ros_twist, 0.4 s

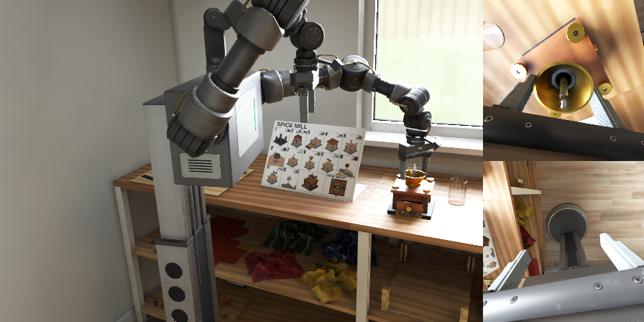R 316 -21 467, 0 0 -100, 0 -100 0, 110. L 634 401 140, 0 0 -100, -83 -56 0, 83. Base. Camera 508 -1230 755, -29 90 -33, 96 29 -6

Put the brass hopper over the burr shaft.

right_twist: {linear: {x: 0.000, y: 0.000, z: 0.000}, angular: {x: 0.00, y: 0.00, z: 0.00}}
right_gripper: {position: 0.110}
left_twist: {linear: {x: -0.001, y: -0.001, z: -0.008}, angular: {x: 0.00, y: 0.00, z: 0.00}}
left_gripper: {position: 0.098}
cmd_vel: {linear: {x: 0.000, y: 0.000}, angular: {z: 0.000}}
